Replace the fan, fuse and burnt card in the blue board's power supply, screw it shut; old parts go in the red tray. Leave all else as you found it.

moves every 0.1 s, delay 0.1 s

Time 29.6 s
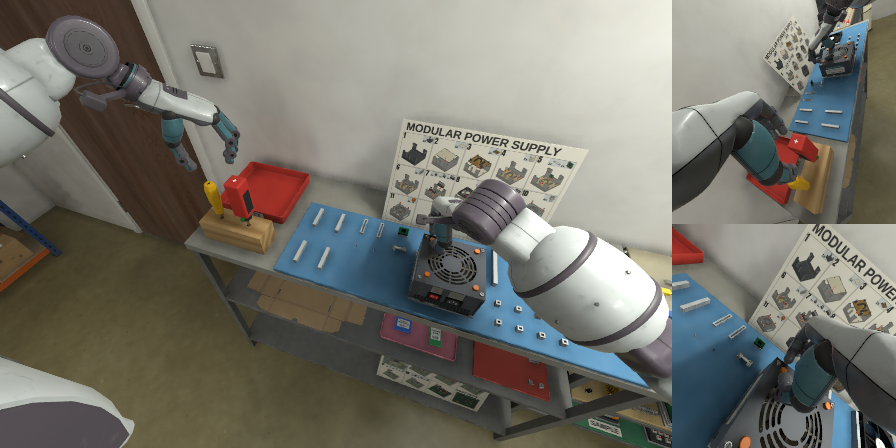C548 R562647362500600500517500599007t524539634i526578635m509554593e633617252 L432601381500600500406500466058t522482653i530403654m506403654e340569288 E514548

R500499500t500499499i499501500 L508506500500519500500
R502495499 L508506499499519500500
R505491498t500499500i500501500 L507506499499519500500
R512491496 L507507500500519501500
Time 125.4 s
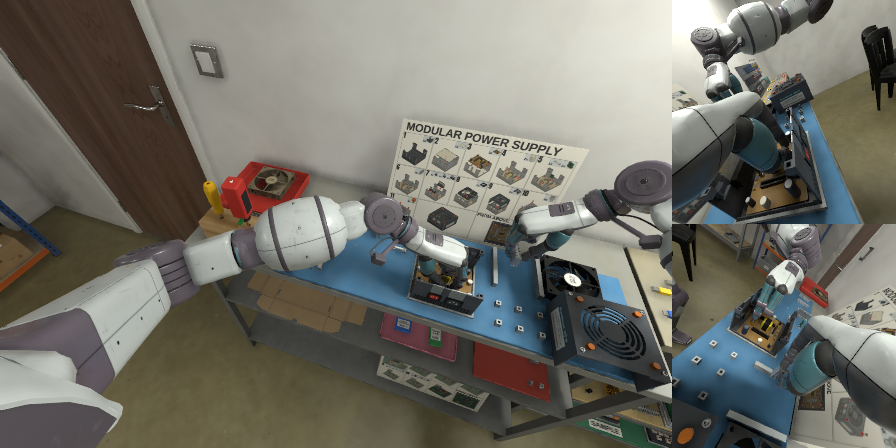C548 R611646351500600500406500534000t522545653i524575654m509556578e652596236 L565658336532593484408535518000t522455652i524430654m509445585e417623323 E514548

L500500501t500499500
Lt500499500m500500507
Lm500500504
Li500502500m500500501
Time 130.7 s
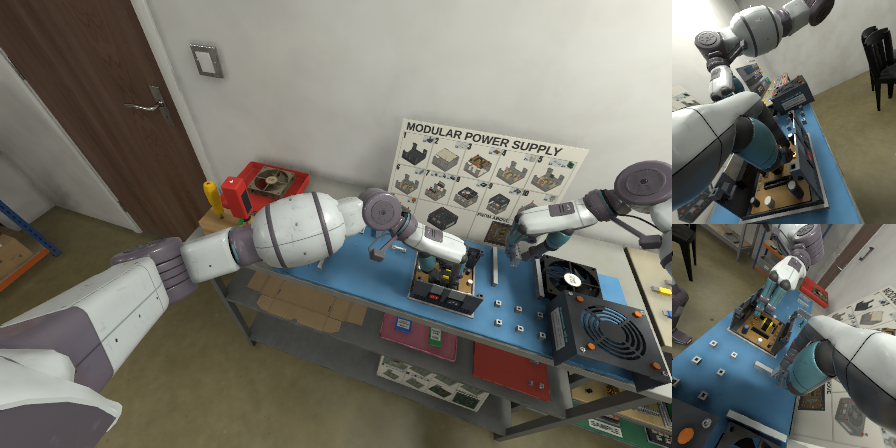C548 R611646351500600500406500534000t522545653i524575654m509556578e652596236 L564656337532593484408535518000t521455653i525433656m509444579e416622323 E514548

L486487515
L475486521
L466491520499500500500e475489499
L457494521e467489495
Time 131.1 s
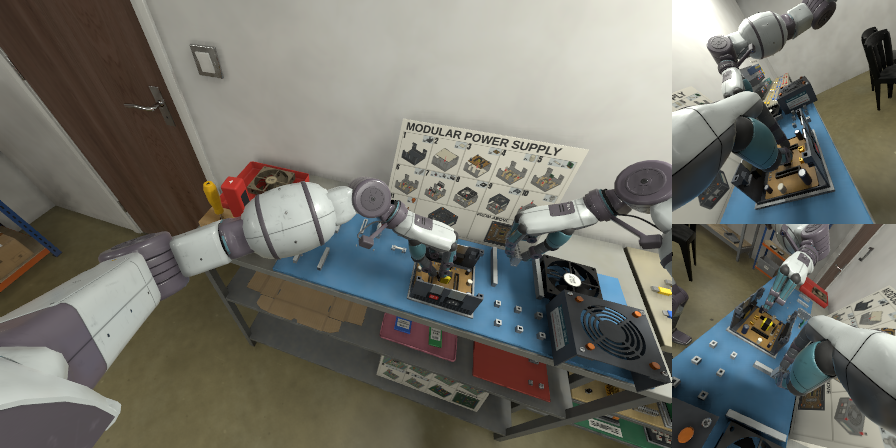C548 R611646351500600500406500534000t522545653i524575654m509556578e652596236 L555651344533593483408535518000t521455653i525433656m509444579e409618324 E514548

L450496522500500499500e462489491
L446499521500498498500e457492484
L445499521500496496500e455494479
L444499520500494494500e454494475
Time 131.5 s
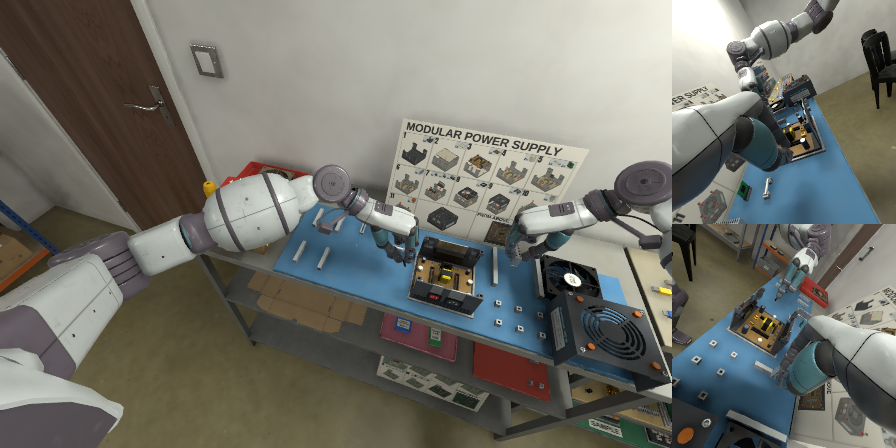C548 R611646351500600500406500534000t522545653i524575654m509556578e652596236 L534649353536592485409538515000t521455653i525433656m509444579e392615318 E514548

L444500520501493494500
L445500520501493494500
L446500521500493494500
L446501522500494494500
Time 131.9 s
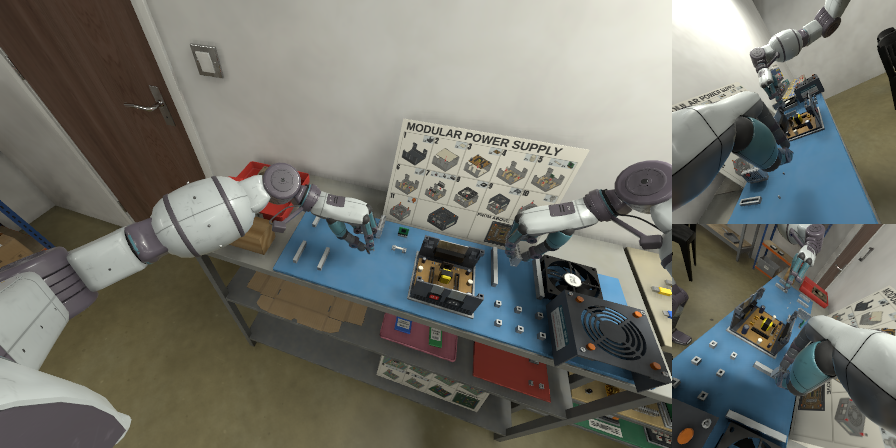C548 R611646351500600501406500534000t522545653i524575654m509556578e653596236 L512649362545588490412546507000t521455653i525433656m509444579e375612307 E514548

L447502524500494495500e473492478
L448503527500495496500e478492483
L448507529500496497500e484494487
Rt501508498 L450505533e490496492
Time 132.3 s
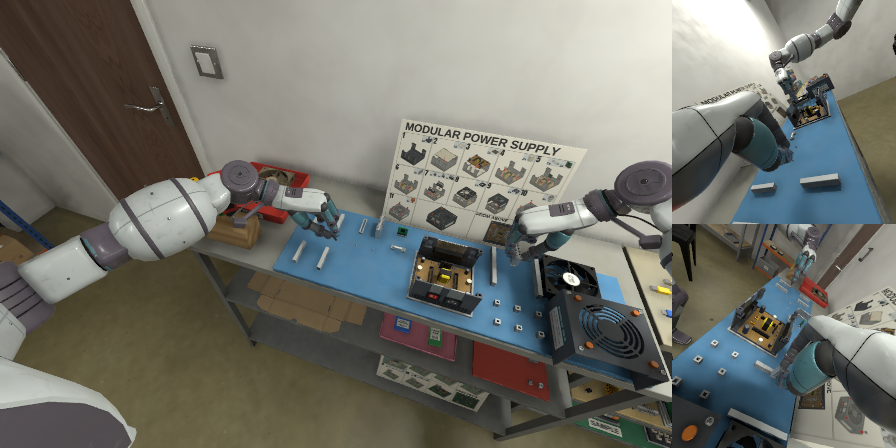C548 R610647350500600500406500534000t522545653i524575654m509556578e652596236 L491649372551586494414552501000t521455653i525433656m509444579e365610299 E514548

L452502535500499499500e495494498
L454503534e499495503
L455504535e502496506
L455503537500500500500e505496510
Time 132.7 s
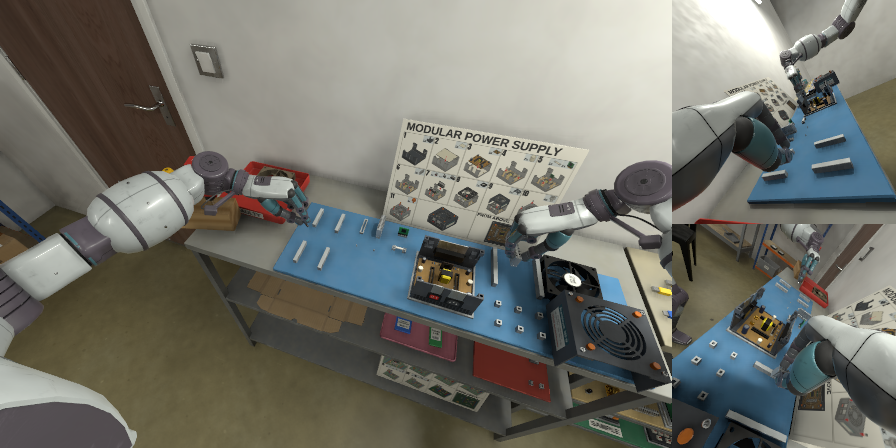C548 R611646351500600500406500534000t522545653i524575654m509556578e652596236 L474650385553585495415553500000t521455653i525433656m509444579e364608299 E514548

L455504537e507496512
L455504536e509496515
L456504536e512496518
L456503537e515494521
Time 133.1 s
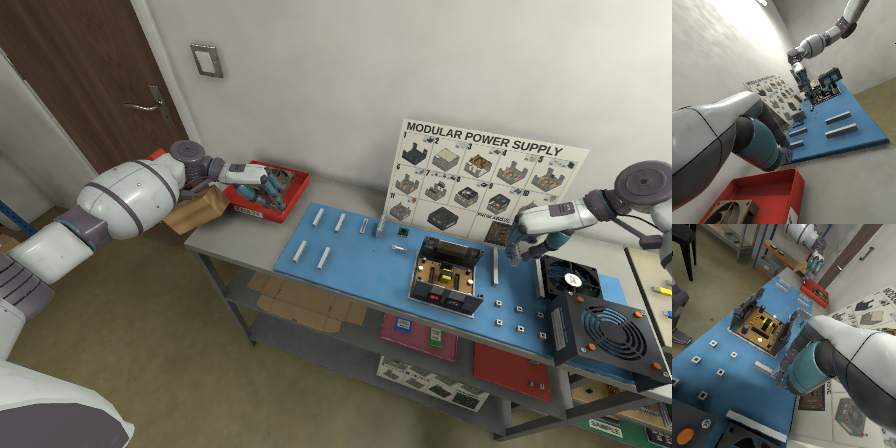C548 R611646350500600500406500534000t522545653i524575654m509556578e653596236 L456651399553584495416554500000t521455653i525433656m509444579e367607303 E514548

L456503537e518492524
L456504537e522491528
L457506535e526489531
L467513528e528491529
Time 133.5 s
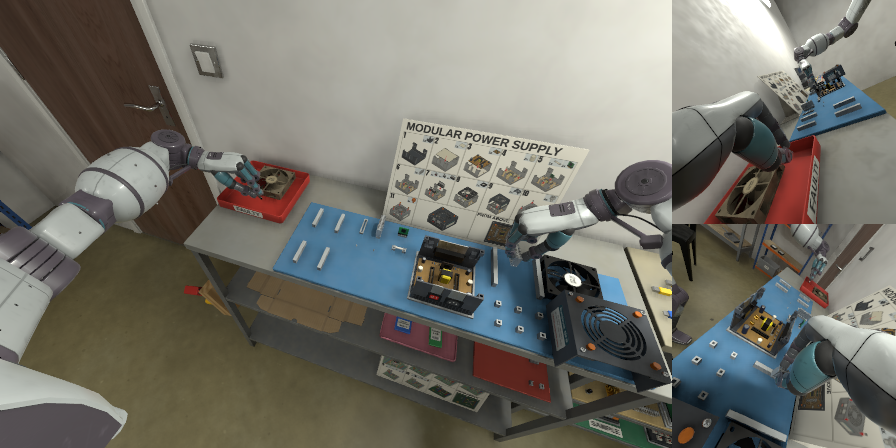C548 R611646350500600500406500534000t522545653i524575654m509556578e653596236 L435653416554584495416554500000t521455653i525433656m509444579e377603315 E514548

L478519519e527493525
L490524509
L496521504
L499518501
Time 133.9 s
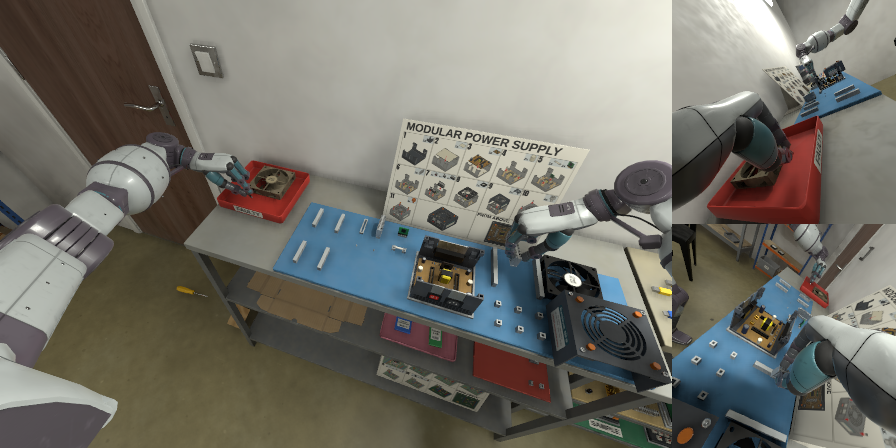C548 R611646351500600500406500534000t522545653i524575654m509556578e652596236 L429661421553584495416554500000t521455653i525433656m509444579e386602323 E514548

L498513500
L499507500
hold
hold
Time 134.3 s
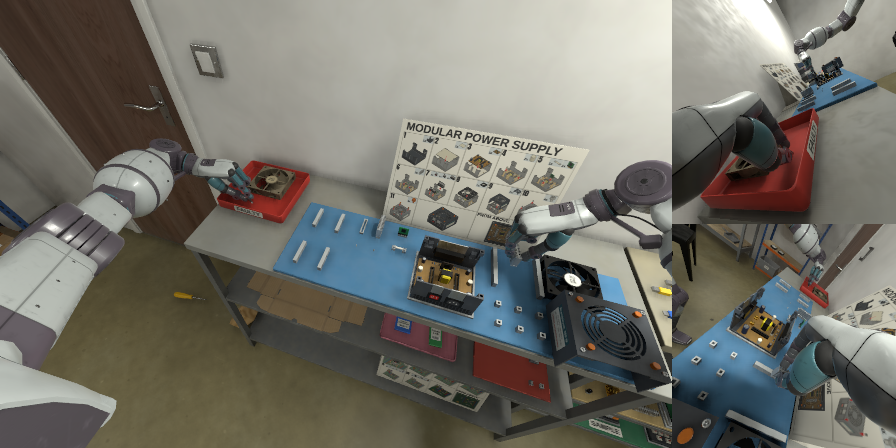C548 R611646351500600500406500534000t522545653i524575654m509556578e653596236 L428664422553585495415553500000t521455653i525433656m509444579e388603324 E514548

L500500500
hold
hold
hold
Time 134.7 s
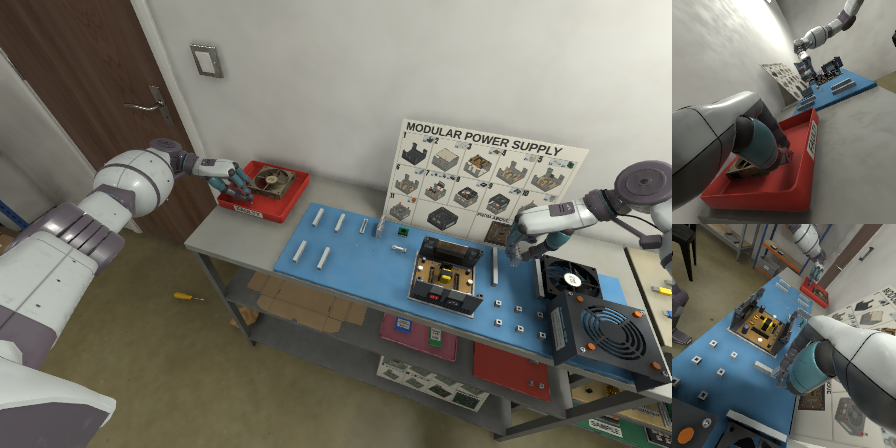C548 R611646351500600500406500534000t522545653i524575654m509556578e653596236 L428664422552585495415553500000t521455653i525433656m509444579e388603324 E514548

hold
hold
hold
hold
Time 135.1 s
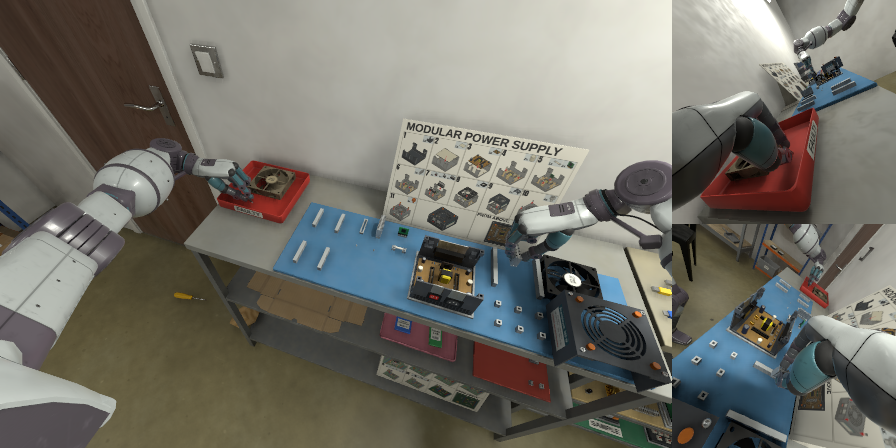C548 R611646351500600500406500534000t522545653i524575654m509556578e653596236 L428664422552585495415553500000t521455653i525433656m509444579e388603324 E514548

hold
hold
Lt502494498
L500499500t501497499i501503499
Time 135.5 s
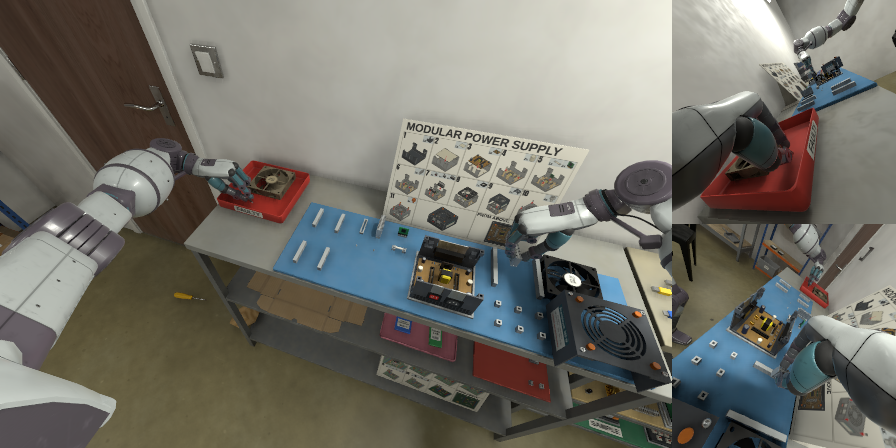C548 R611646351500600500406500534000t522545653i524575654m509556578e653596236 L428664422552585495415553500000t521455653i525433656m509444579e388603324 E514548

L500498500t499500500i500499500
Lt500501500
L500497500t500501500
L500486500t500501500i500499500
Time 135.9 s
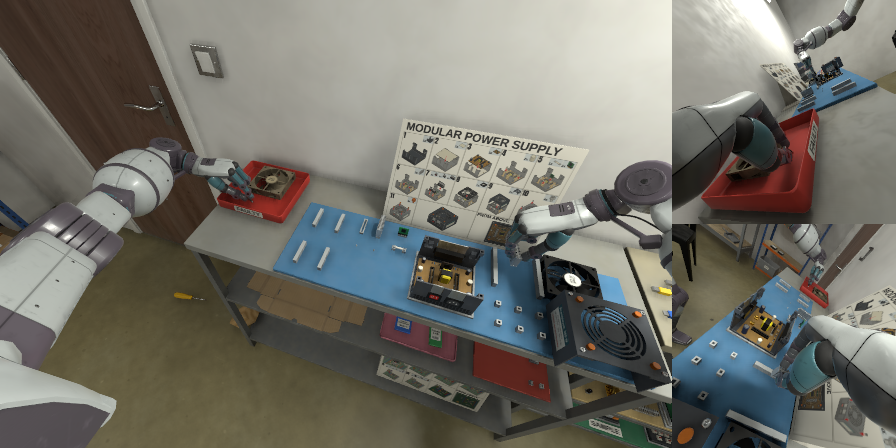C548 R611646351500600500406500534000t522545653i524575654m509556578e653596236 L428664422552585495415553500000t521456653i525431656m509444579e388603324 E514548

L501473500t500502500
L507464497501500501500t500505500i499494499m500500501
L517465491501501502500t500508500i498490499m500501506e473493484
L532476484501502505500i499491499m500502509
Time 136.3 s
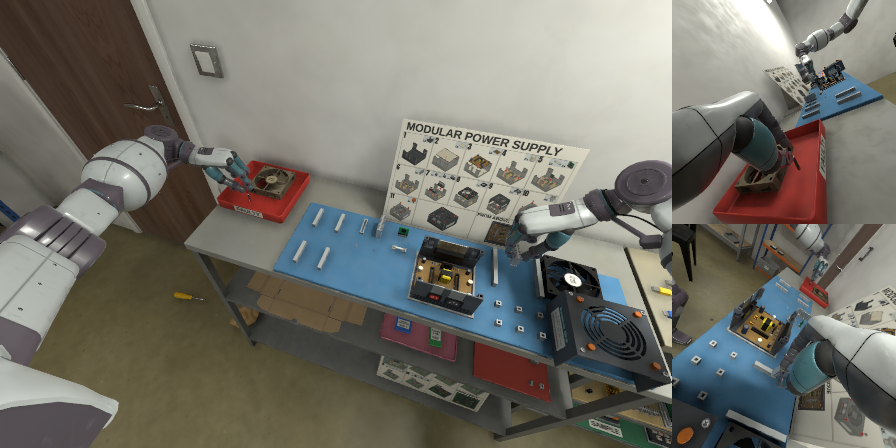C548 R611646351500600500406500534000t522545653i524575654m509556578e653596236 L430653421551586495414551501003t521459653i524428655m509444580e382601321 E514548

L545487479501502506500t500503500i499495500m500500506
L554496476501502507500t501499500i500499500m500498504
L555498475501502508500m500500503e491502491
L556498475501503508500m500500503e495499496
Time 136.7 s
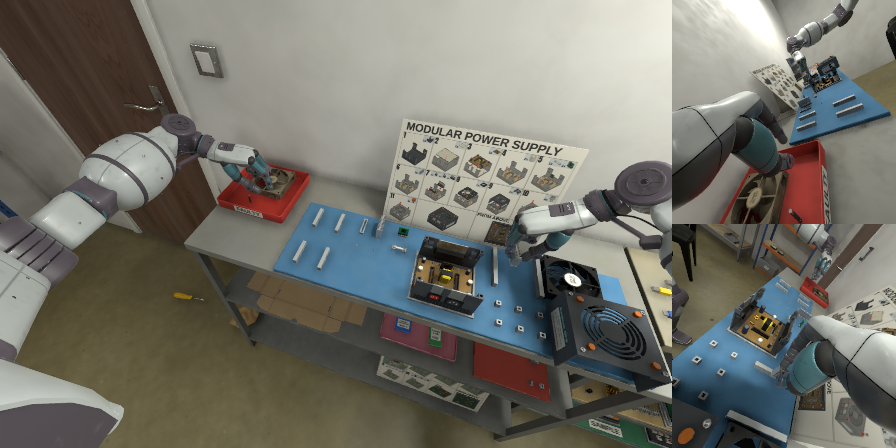C548 R611646351500600500406500534000t522545653i524575654m509556578e652596236 L451648411540591495409541504009t521463653i523421655m509444589e373601314 E514548

L555498475502503508500t500499500m500500502e499499500
L555499475502502508500m500500502e504501503
L556498475502502508500e507500505
L556498474501503507500m500501502e511500509
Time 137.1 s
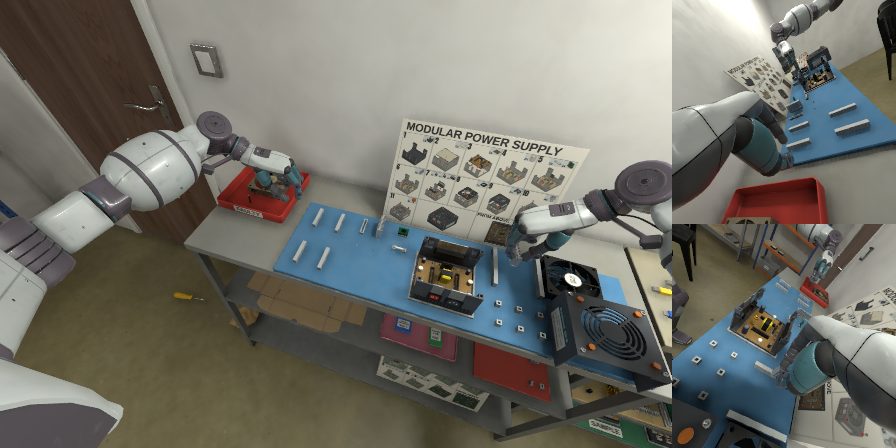C548 R611646351500600500406500534000t522545653i524575654m509556578e653596236 L470648402530595496405530508008t522462653i523421655m509445591e373600314 E514548

L556499474501503508500e515501512
Rt502508497i501491497 L556499475501503508500e518502515
L555498476502503508500e522501516
L555499475502502508500e525501518
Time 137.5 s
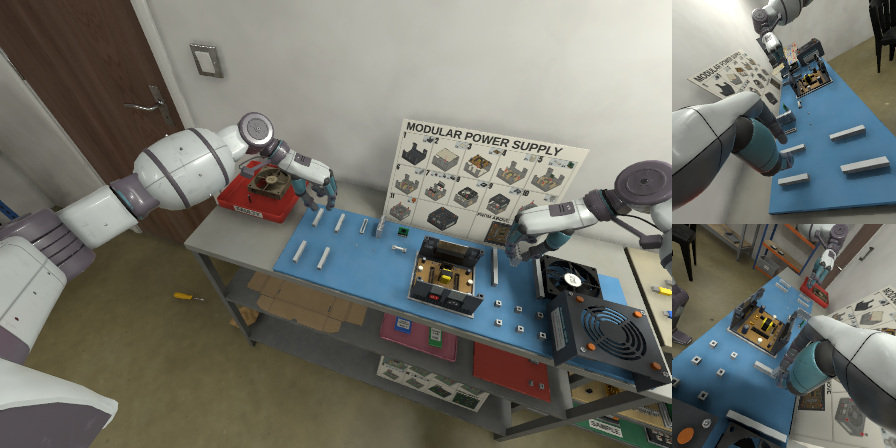C548 R611646350500600500406500534000t522545653i524574654m509556578e652596236 L492647391518598497403519512008t522462653i523421655m509446593e379600319 E514548

L555498475502502508500e529501519
L555500474501503508500e533502520
L555499476501503508500t500499500i500501500
L555503478502502507500
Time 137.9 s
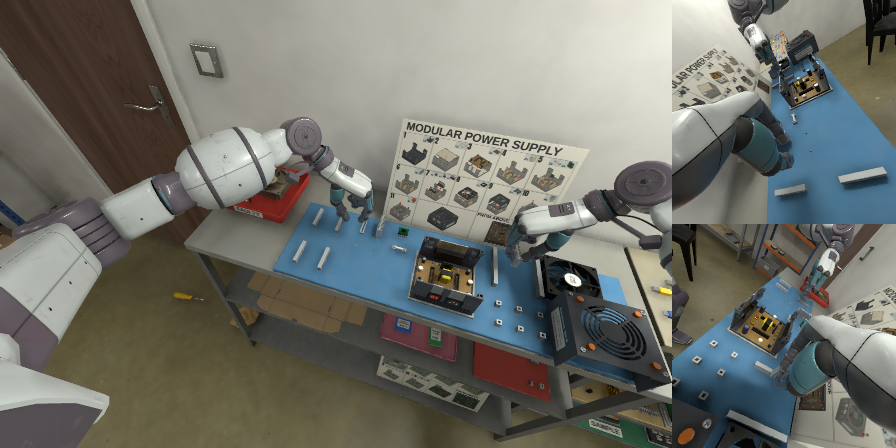C548 R611646351500600500406500534000t523545653i524574654m509556578e653596236 L517647380505600499402505517008t522462653i523422655m509446593e395601329 E514548

L554509480501501505500t500496499i500504499m500500499
L549514484501501502500t500499500i500501500m499500500
L543516489
L533516492t500498499i500502499m500500499e526508504
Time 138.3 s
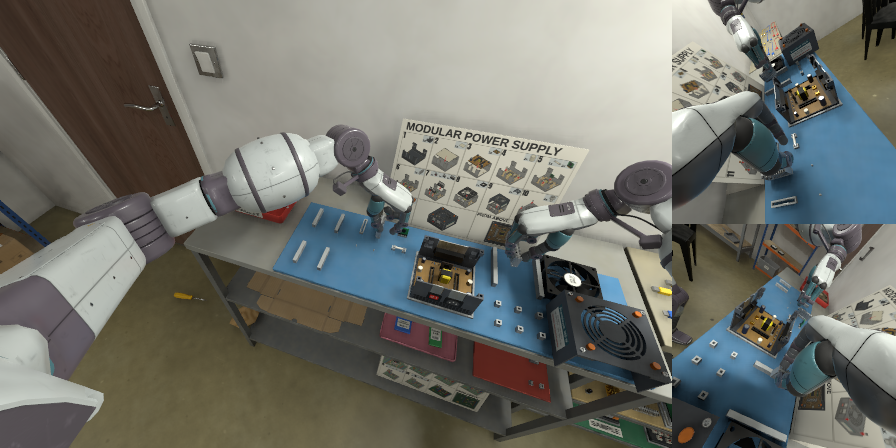C548 R611646351500600500406500534000t523545653i524574654m509556578e652596236 L535651373500600500402500518004t522460653i524424655m508446592e407604333 E514548

L523512495500500500500t499500500i500501500m501500500
L511506498t499500500
L504503499t500497500i500503500m500500498
Lt501495499i501505499m500501496
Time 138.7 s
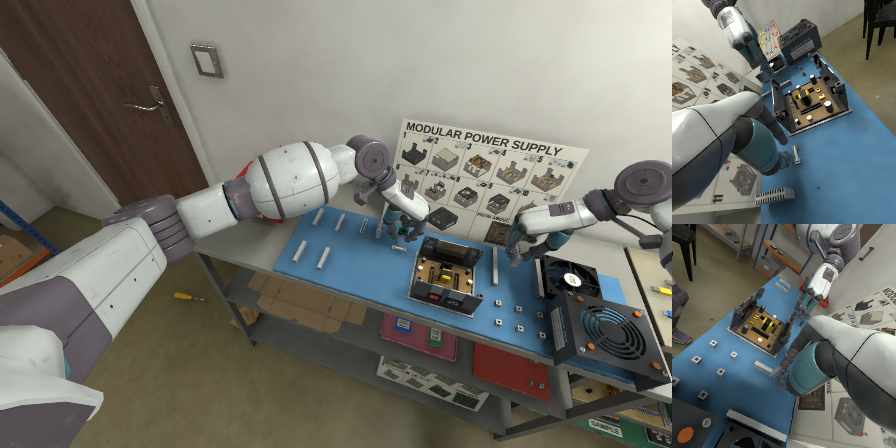C548 R611646351500600500406500534000t523545653i524574654m509556578e652596236 L543656371499600500402500518003t521459653i524425655m509446592e416607335 E514548

Lt500501500i500500501m500500501
Lt500501500i500499500
L500505499501500499500t500502501i500498501
L499509499501500498500t500501501i500499500
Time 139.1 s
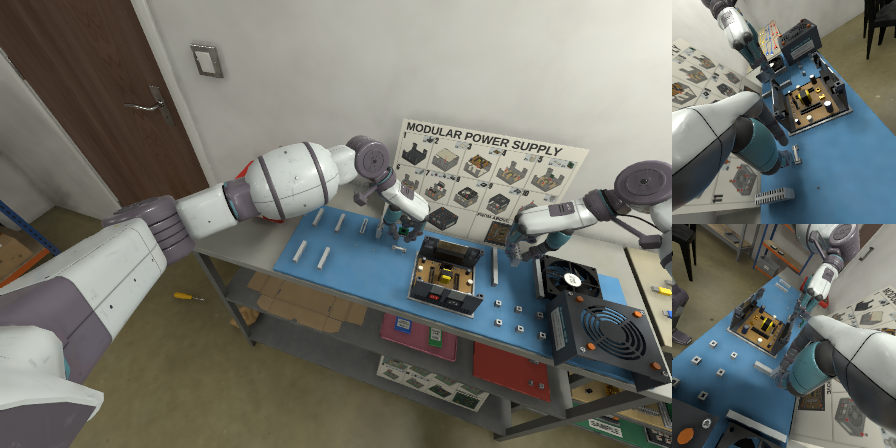C548 R611646351500600500406500534000t523545653i524574654m509556578e653596236 L543656371500600500402500518001t521458652i524426655m509446592e416607335 E514548

L499512498501500498500
L499511499501500498500
L500509499
L500507499500500499500
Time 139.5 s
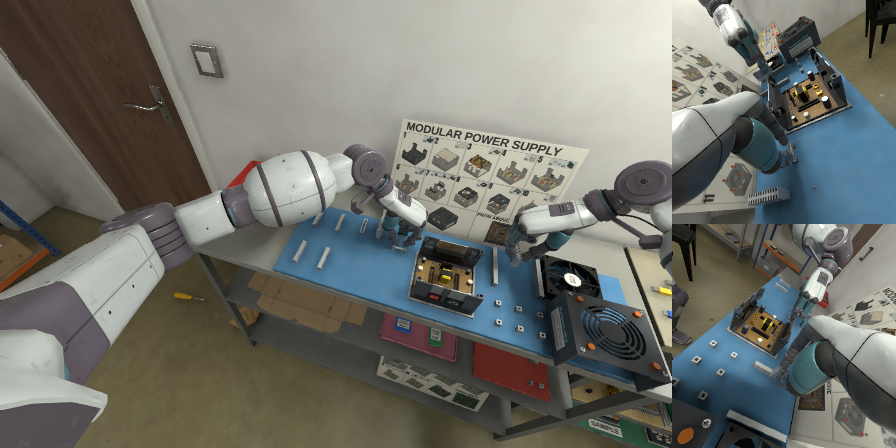C548 R611646351500600500406500534000t523545653i524574654m509556578e653596236 L543660371503600501402502518003t521459653i524425655m509446593e415609333 E514548

L500505499
L500503500
L500502500
L500502500
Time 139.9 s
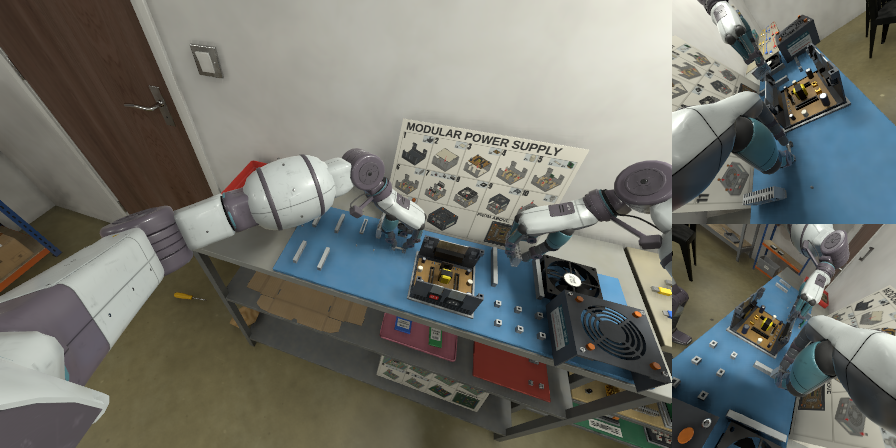C548 R611646351500600500406500534000t523545653i524574654m509556578e652596236 L543662371503600501402503518003t521459653i524425655m509446593e415610332 E514548

L500502500t500497500i500501500
Lt500494500i500505500
hold
Lt500496500i500503500
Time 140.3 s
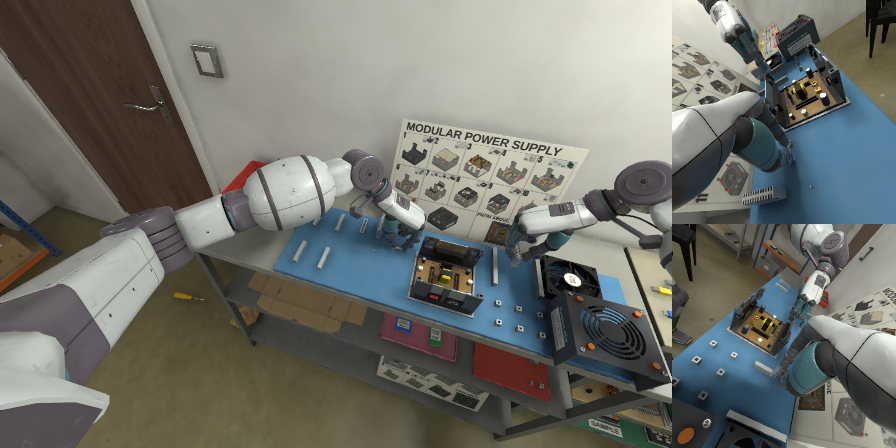C548 R611646351500600500406500534000t523545653i524574654m509556578e653596236 L543662371503600501402503518000t521457654i524427656m509446593e415610332 E514548

Lt501495498i501504498m500500499
Lt501491497i502508497m500500496
Lt501488496i502511496
Lm500500496
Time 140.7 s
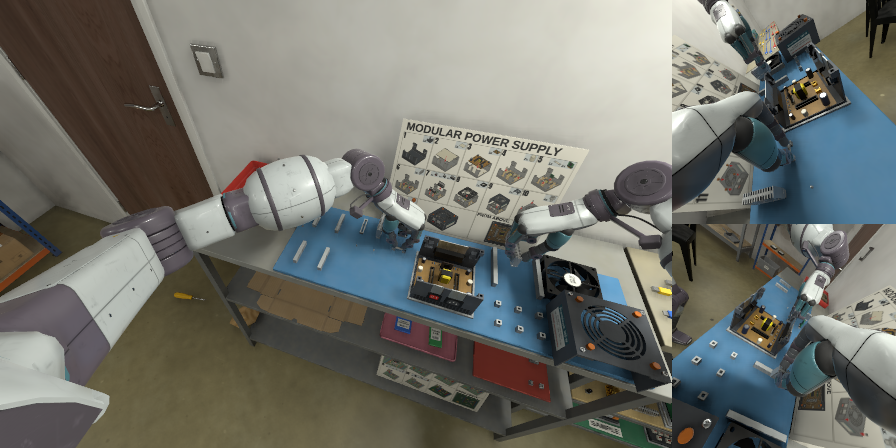C548 R611646351500600500406500534000t523545653i524574654m509556578e653596236 L543662371503600501402503518000t522457654i524427655m509446590e415610332 E514548

Lm500500496
Lm500500496
Lm500500496
hold
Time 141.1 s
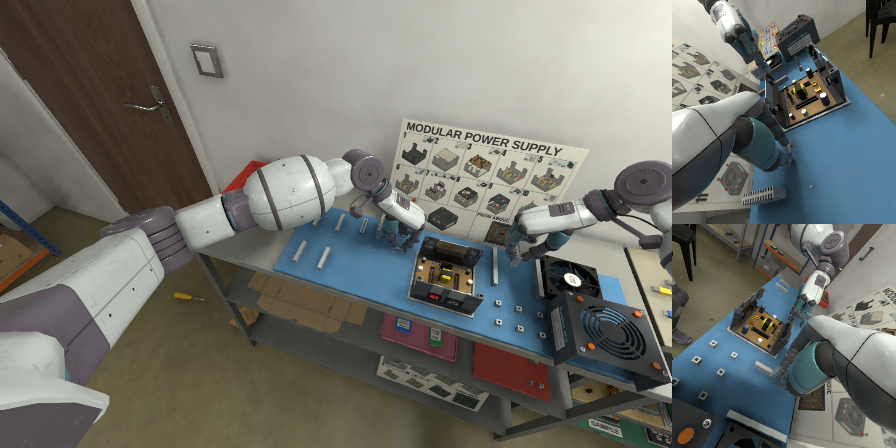C548 R611646351500600500406500534000t523545653i524574654m509556578e653596236 L543662371503600501402503518000t521457654i524427655m509446585e415610332 E514548

Lm500500496
hold
Lm500500496
L500500500
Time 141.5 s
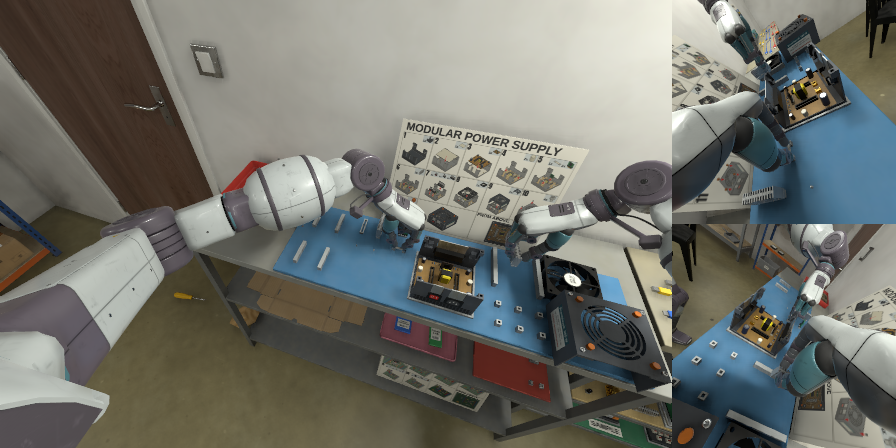C548 R611646351500600500406500534000t523545653i524574654m509556578e653596236 L543662371503600501402503518000t521457654i524427655m509446581e415610332 E514548

Lm500499498
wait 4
L501500500
hold
hold
L501500500
hold
hold
hold
L501494500
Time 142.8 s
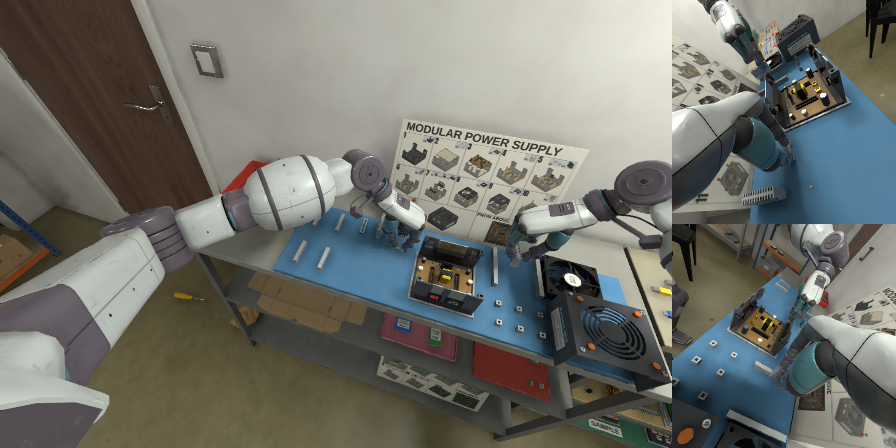C548 R611646351500600500406500534000t523545653i524574654m509556578e653596236 L543662371503600501402503518000t521457654i524428655m509445579e415610332 E514548

L501488499
L500481496
Rt500508498 L498479488
L495482475t500504502i499495502m499501514
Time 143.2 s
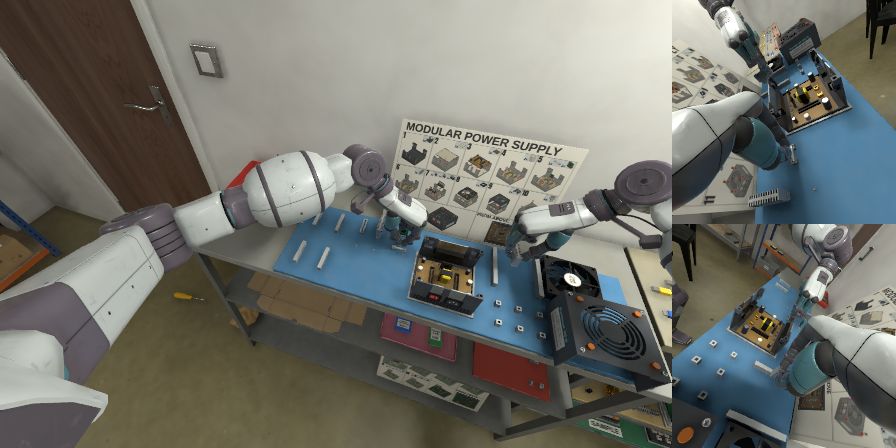C548 R611646351500600500406500534000t523545653i524574654m509556578e652596236 L543657370503600501402503518000t522450652i525433653m509445579e413608333 E514548

L496491476t499500501i499498502
Lt500499501i500500501
L500500499t500497500i501504500
Lt500499500i500501500
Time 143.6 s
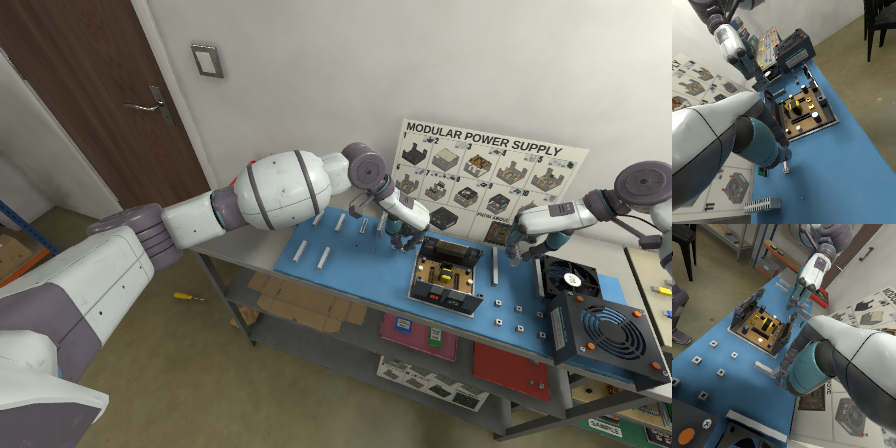C548 R611646351500600500406500534000t522545653i524574654m509556578e653596236 L542653363503600502402503518000t521450653i525431655m508446592e411609332 E514548

L501501503t500499499i500502499
L502503511500500501500t500502499i500499499
L503505519499500502500t500506500i499495500
L503505522499500503500t500508501i499493501
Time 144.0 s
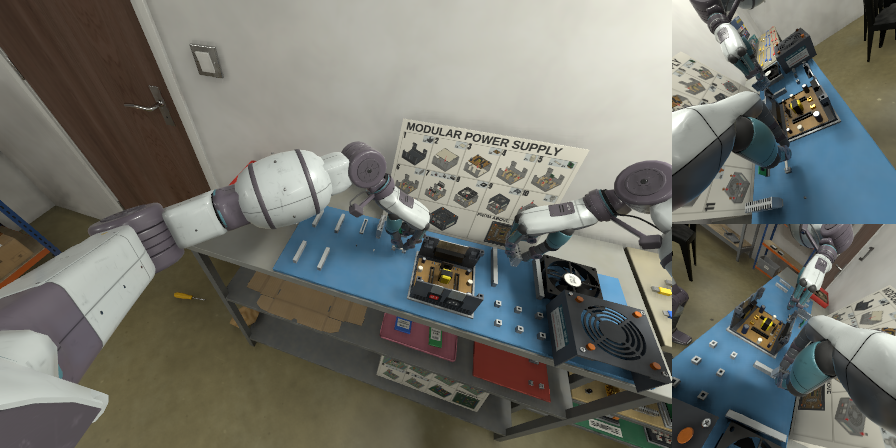C548 R611646351500600500406500534000t522545653i524574654m509556578e653596236 L543654366502600501402502518000t521451653i525432654m508446592e413608333 E514548

L503505518499500502500
L502502510i500497500
hold
hold
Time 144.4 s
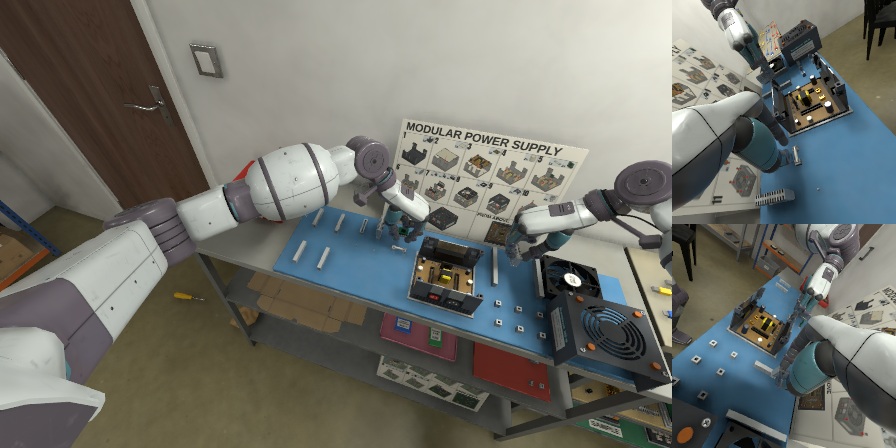C548 R611646351500600500406500534000t522545653i524574654m509556578e652596236 L543656371500600500402500518002t521458654i524425655m508446592e416608334 E514548

hold
L500505500
L500510500501500499500
L499512499501500498500
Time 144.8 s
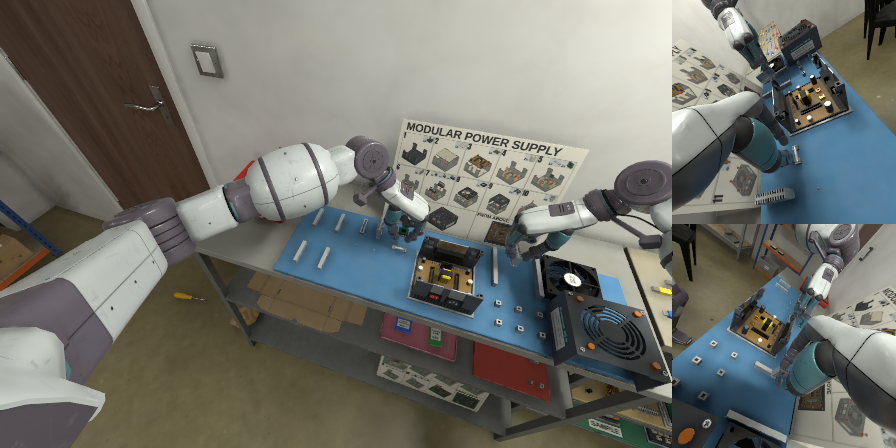C548 R611646351500600500406500534000t522545653i524574654m509556578e653596236 L543657372500600500402500518002t521458654i524425655m508446592e416608334 E514548

L498511499501500497500
L499509499
L500508499
L501504500
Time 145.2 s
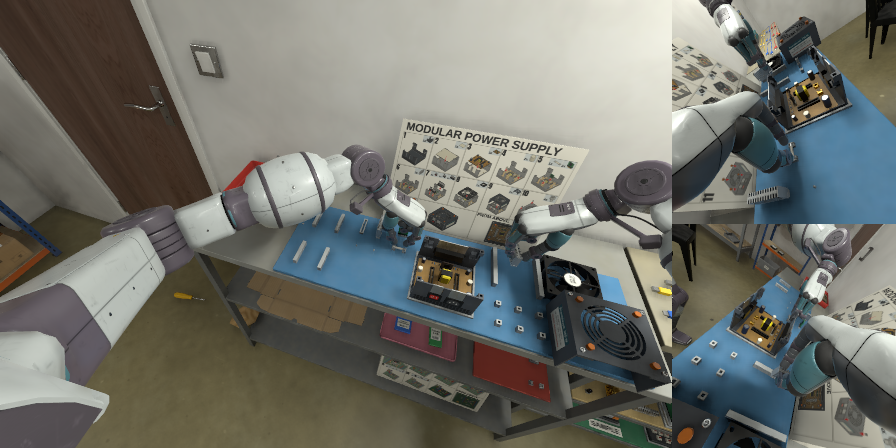C548 R611646351500600500406500534000t522545653i524574654m509556578e653596236 L543661371503600501402503518002t521458654i524425655m508446592e415611332 E514548

L500503501
hold
hold
Lt500496500i500501500
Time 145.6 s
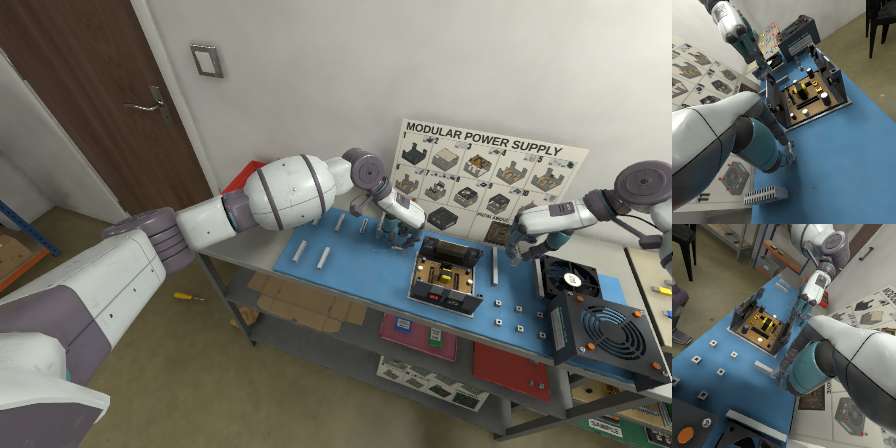C548 R611646351500600500406500534000t522545653i524574654m509556578e652596236 L543662371503600501402503518002t521458654i524425655m508446592e415611331 E514548

Lt500493499i500504500
Li500505500
Lt500495500i500505500
Lt500499500i500502500
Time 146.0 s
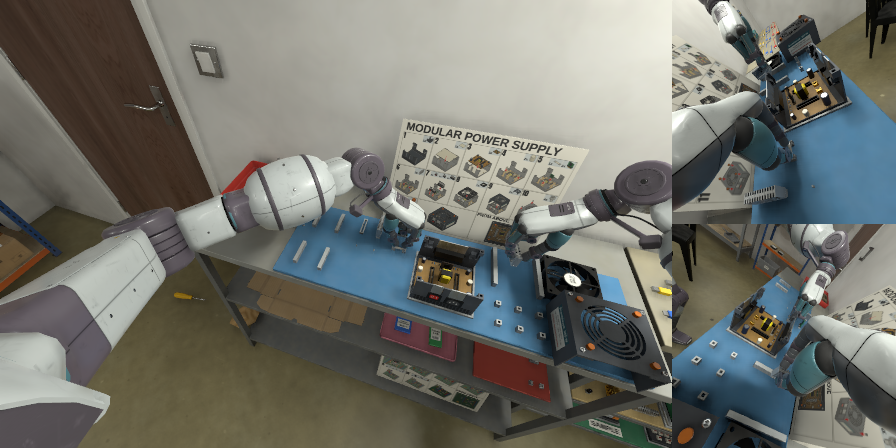C548 R611646351500600500406500534000t522545653i524574654m509556578e652596236 L543662371503600501402503518000t521453653i524428655m508446592e415611331 E514548

Lt501495498i501505498m500500499
Lt501492497i502509497m501500496
Lt501490496i502510496
Lt501490497i501507498m500500496
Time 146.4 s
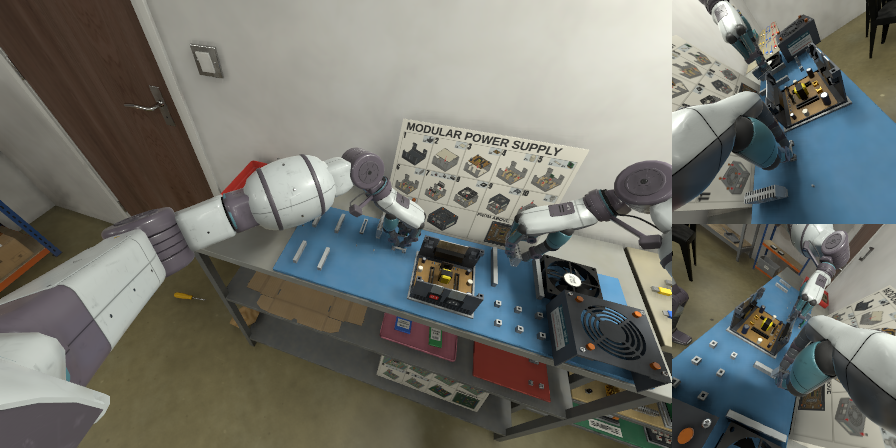C548 R611646351500600500406500534000t522545653i524574654m509556578e653596236 L543662371503600501402503518000t521451653i525434654m509445590e415611331 E514548

L501500499m500500496
Lm500500496
Lt500503501i499497502m500500506
Li500500502
